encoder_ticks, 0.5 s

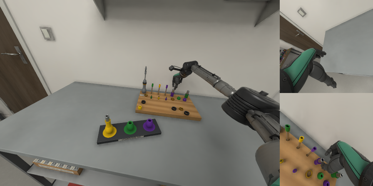R joints 93 53 -71 47 69 -62 15, 672 -533 113, 0 0 -100, 93 -36 0, 16, tips 15 26 124, 15 69 126, 6 44 74, -10 41 66, -21 39 59. L joints 86 66 -39 106 74 -98 30, 507 329 288, 0 0 -100, -100 0 0, 96, tips 15 12 123, 21 -106 124, 4 -106 125, -13 -107 122, -28 -104 102. Torso joints 225. Base. Head -20 23. Camera 153 -32 436, 80 -32 -51, -35 -94 5
3101,2651,1243,2579,2827,1343,2218,16,15,26,124,15,69,126,6,44,74,-10,41,66,-21,39,59,3024,2800,1606,3249,2886,927,2385,96,15,12,123,21,-106,124,4,-106,125,-13,-107,122,-28,-104,102,225,0,0,2048,1815,2310

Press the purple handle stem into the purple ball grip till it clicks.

3081,2654,1246,2582,2828,1363,2221,15,16,25,124,15,69,126,6,44,74,-10,41,65,-21,40,59,3024,2800,1606,3248,2885,927,2386,96,15,12,123,21,-106,124,4,-106,125,-13,-107,122,-28,-104,102,225,0,0,2048,1816,2310
